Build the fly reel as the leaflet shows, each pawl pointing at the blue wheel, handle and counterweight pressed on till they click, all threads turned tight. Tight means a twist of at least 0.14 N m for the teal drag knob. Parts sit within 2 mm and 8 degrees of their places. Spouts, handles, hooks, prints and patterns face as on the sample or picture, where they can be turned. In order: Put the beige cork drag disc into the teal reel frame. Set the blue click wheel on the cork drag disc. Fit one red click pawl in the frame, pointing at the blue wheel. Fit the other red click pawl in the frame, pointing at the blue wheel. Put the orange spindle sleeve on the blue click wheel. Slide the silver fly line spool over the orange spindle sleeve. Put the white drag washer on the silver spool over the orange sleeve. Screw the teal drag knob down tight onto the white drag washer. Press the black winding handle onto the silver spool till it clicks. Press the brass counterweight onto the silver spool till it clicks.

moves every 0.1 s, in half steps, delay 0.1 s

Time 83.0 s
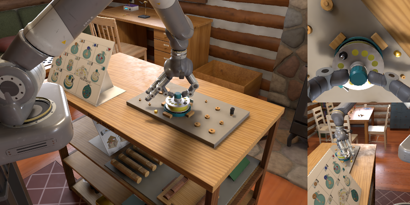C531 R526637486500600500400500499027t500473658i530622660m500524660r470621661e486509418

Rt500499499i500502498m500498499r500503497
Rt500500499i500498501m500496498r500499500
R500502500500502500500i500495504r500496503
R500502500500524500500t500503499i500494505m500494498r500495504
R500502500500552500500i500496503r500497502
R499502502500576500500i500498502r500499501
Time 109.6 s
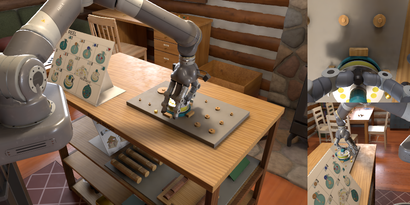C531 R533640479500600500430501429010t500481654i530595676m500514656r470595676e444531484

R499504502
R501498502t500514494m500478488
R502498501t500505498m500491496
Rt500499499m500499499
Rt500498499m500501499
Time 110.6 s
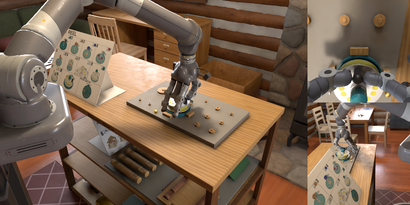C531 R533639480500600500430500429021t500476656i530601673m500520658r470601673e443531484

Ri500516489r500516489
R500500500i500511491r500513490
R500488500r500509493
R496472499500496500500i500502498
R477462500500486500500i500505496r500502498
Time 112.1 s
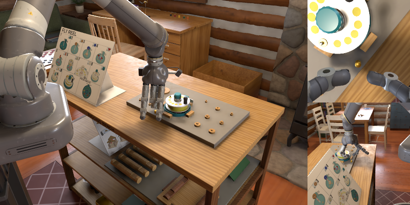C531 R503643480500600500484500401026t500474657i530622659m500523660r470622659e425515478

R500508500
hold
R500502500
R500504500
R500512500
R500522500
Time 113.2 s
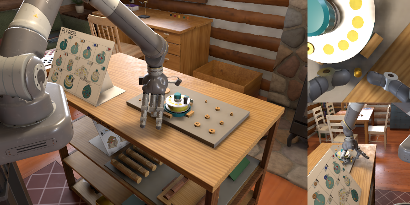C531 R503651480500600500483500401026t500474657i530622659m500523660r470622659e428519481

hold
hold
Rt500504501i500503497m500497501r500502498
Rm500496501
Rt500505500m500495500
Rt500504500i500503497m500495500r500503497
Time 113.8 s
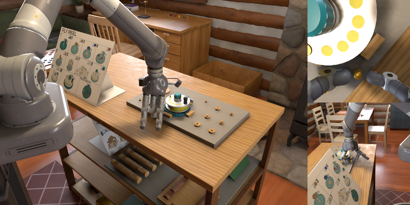C531 R503652480500600500484500401022t500476658i530622660m500522660r470622660e428520481

Rt500503500m500495500
Rt500503500m500495500
Rt500503500m500495500
Rt500504500m500495500
Rt500500499m500499499
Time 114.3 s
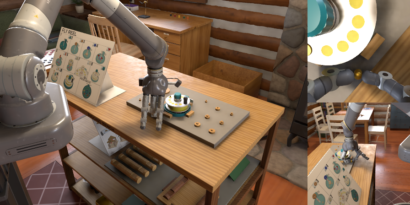C531 R503652480500600500484500401010t500481658i530621660m500515661r470621660e428520481

Rt500501498i500501499m500497498r500501499
Ri500499501r500499501
Rt500503499i500498502m500496499r500498502
Ri500498501m500496499r500498501
Ri500498501r500498501
Rt500502499i500499501r500499501
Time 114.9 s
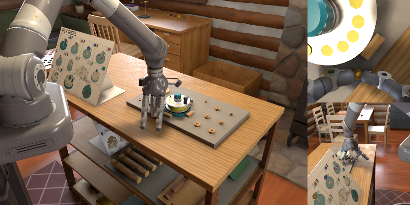C531 R503652480500600500484500401009t500481658i530618663m500514660r470618663e428520481

R501500498i500495504r500495504
R501492498
R500482500i500499501m500496498r500499501
R505462505i500501499r500501499
R513446512
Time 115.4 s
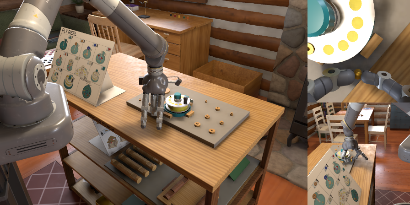C531 R503648480500600500484500401009t500481658i530614666m500514661r470614666e427517479

R528446520i500501499r500501499
R538456529i500499501r500499501
R535472526
R529486522
R533490525i500502499r500502499
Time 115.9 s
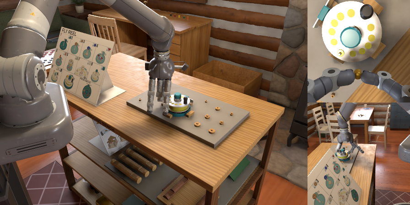C531 R510636486500600500484500401009t500481658i530615665m500514660r470615665e428515478

R537490531
R533500525
R521512516
R511512507502500499500
hold
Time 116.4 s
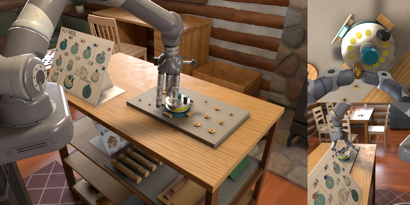C531 R519636492500600500484499401009t500481658i530615665m500514660r470615665e434520480

hold
hold
R498504499
R497508497
R499512498
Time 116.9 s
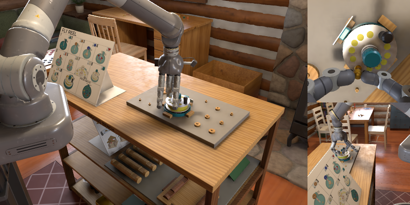C531 R519636492500600500484500401009t500481658i530615665m500514660r470615665e434520480

R500514500
R500516500
R498514499
R498510499
hold
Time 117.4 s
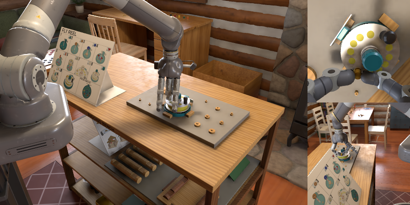C531 R519639492500600500484500401009t500481658i530615665m500514660r470615665e434521481

hold
R501502502t500503499i500502498m500493497r500502498
R503502503t500509495m500484490
R503502503t500516491i500500499m500475483r500500499
R501504502t500520488i500499501m500471478r500499501
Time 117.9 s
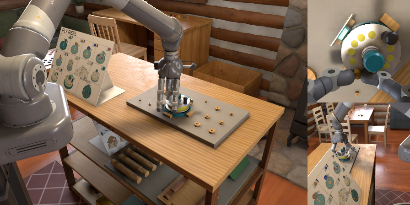C531 R519639493500600500484500401008t500481658i530613666m500512660r470613666e434522481

R500508500i500499501r500498501
R499512498i500499501m500470478r500499501
R499516498i500498501r500498501
R499520498r500496503
R499524498
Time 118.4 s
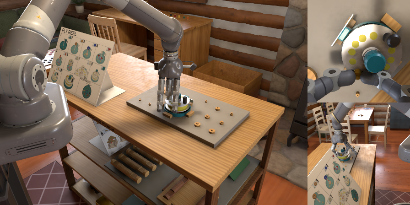C531 R519640493500600501484501401007t500483657i530609669m500513659r470610669e435522481

R499528496i500496502
R499532496t500519488i500495503m500470479r500500499
R499534496i500494503m500470480r500501499e500516508
R499524498i500495503
R501514498i500496502r500496502
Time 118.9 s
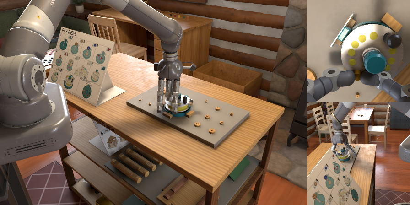C531 R519641493501600501483501401007t500482656i530604672m500513657r470606671e434523482

R502504501t500520489i500496502
R502496501
R502496501i500497501r500495502
hold
Ri500497501m500470478r500495502
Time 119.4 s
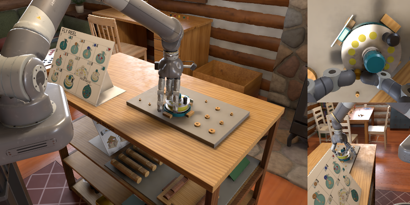C531 R519640493500600500484500401006t500483657i530598675m500512660r470602673e434523482

Ri500497501r500495502
Rt500515491i500498501m500476484r500497501
Rt500505498i500501500m500491496r500501500
Rt500499500m500500501r500503499
Rt500498500m500502500
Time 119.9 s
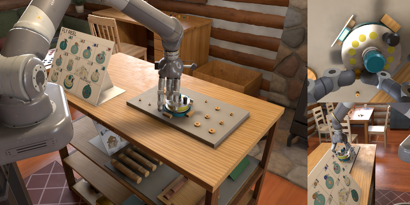C531 R519639493500600500484500401007t500482658i530596676m500513660r470598675e434522482

Rt500496500m500503500
Rt500496500m500504499
Rt500492500i500514492m500509499r500513492
Rt500495500i500517490m500507500r500516490
Rt500497500i500516490m500505500r500516490
Ri500515489r500513491
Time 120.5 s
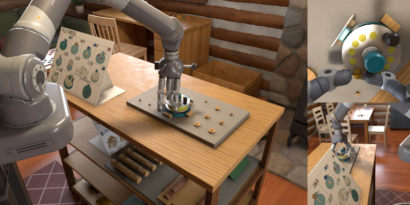C531 R519639493500600500484500401022t500475658i530607670m500521660r470607670e434522482

R500500500i500512490r500511492
R500484500i500509492r500508493
R500464500t500497500i500505496m500504500r500505496
R501440498t500490501i500503498m500511500
R502424499t500490501r500502499
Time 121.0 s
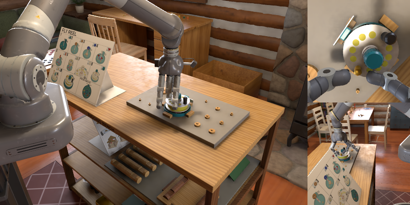C531 R519634493500600500484500401027t500474658i530624657m500524660r470624658e432518479

R510418492
R516424486t500496500
R517440484
R511458489r500502498
R506478493
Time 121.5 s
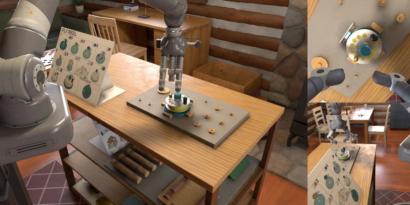C531 R522615490500600501484501401045t500465658i530625657m500533660r470623659e431510473

R503496497
hold
Rr500503497
hold
hold
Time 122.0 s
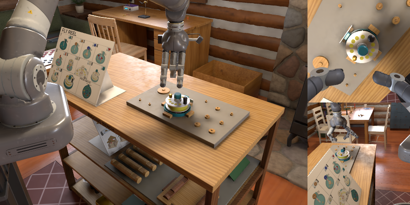C531 R523612489500600500484500401046t500464658i530625657m500533660r470623659e432509472

hold
hold
hold
hold
hold
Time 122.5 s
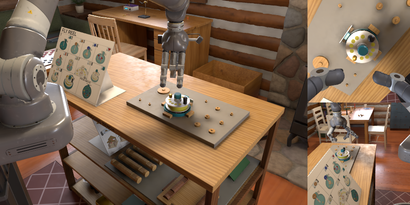C531 R523612489500600500484500401046t500464658i530625657m500533660r470622659e432509472

hold
hold
hold
hold
hold
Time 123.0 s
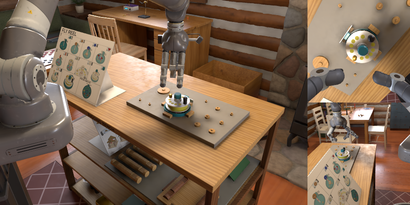C531 R523612489500600500484500401046t500464658i530625657m500533660r470622659e432509472

done
